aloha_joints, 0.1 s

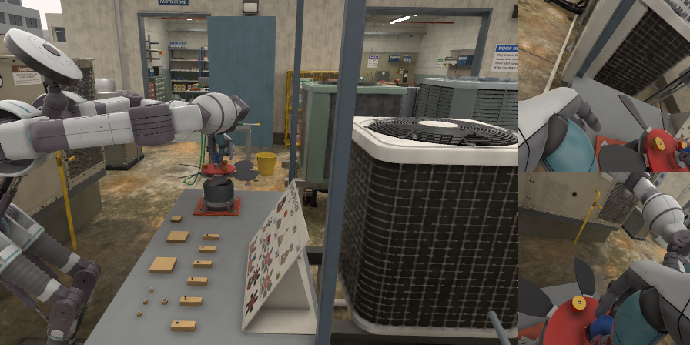R joints 130 16 -95 76 133 -73 -69, 726 139 243, 1 1 -100, -54 84 0, 23, tips 21 35 153, 33 78 154, 9 79 154. L joints 129 74 -107 95 139 -45 26, 735 340 205, -21 -86 -47, -93 3 36, 65, tips 22 0 153, 21 -116 154, 8 -55 93. Torso joints 378. Base. Camera 752 -1294 637, 10 94 -31, 99 -10 2
[2.250, 1.294, -1.870, 1.656, 2.427, -0.785, 0.451, 0.54, 0.022, 0.000, 0.153, 0.021, -0.116, 0.154, 0.008, -0.055, 0.093, 2.267, 0.281, -1.664, 1.320, 2.319, -1.279, -1.207, 0.20, 0.021, 0.035, 0.153, 0.033, 0.078, 0.154, 0.009, 0.079, 0.154, 0.378, 0.000, 0.000, 0.000]

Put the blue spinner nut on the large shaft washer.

[2.250, 1.294, -1.870, 1.657, 2.427, -0.785, 0.451, 0.54, 0.022, 0.000, 0.153, 0.021, -0.115, 0.155, 0.008, -0.054, 0.093, 2.263, 0.281, -1.665, 1.322, 2.316, -1.276, -1.207, 0.07, 0.023, 0.053, 0.147, 0.032, 0.069, 0.152, 0.008, 0.069, 0.150, 0.377, 0.000, 0.000, 0.000]
